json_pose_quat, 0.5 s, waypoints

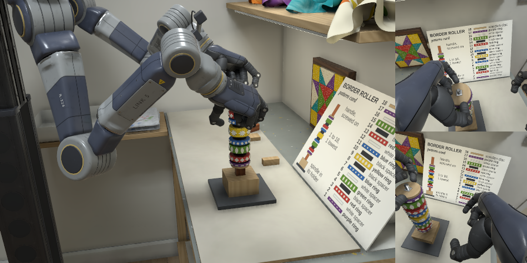R 468 -310 251, 4 47 -88, 100 -9 0, 38, tips 15 10 114, 15 83 115, 6 43 74, -10 40 66, -22 39 59. L 499 -195 280, 11 -49 -86, -98 -21 -1, 27, tips 16 -19 107, 16 -76 108, 7 -45 63, -10 -43 56, -22 -42 51. Base. Camera 290 -1111 544, 10 93 -35, 99 -13 -5
{"right": {"position": [0.468, -0.310, 0.251], "rotation": [0.164, -0.717, -0.654, -0.176], "gripper": 0.038, "thumb": [0.015, 0.010, 0.114], "index": [0.015, 0.083, 0.115], "middle": [0.006, 0.043, 0.074], "ring": [-0.010, 0.040, 0.066], "little": [-0.022, 0.039, 0.059]}, "left": {"position": [0.499, -0.195, 0.280], "rotation": [0.162, 0.750, -0.608, 0.207], "gripper": 0.027, "thumb": [0.016, -0.019, 0.107], "index": [0.016, -0.076, 0.108], "middle": [0.007, -0.045, 0.063], "ring": [-0.010, -0.043, 0.056], "little": [-0.022, -0.042, 0.051]}, "base": [0.000, 0.000, 0.000]}

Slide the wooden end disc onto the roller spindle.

{"right": {"position": [0.468, -0.311, 0.251], "thumb": [0.015, 0.011, 0.114], "little": [-0.021, 0.038, 0.059]}, "left": {"position": [0.500, -0.195, 0.281], "gripper": 0.033, "thumb": [0.015, -0.014, 0.109], "index": [0.015, -0.080, 0.110], "middle": [0.007, -0.045, 0.064], "ring": [-0.010, -0.043, 0.057], "little": [-0.022, -0.042, 0.050]}}
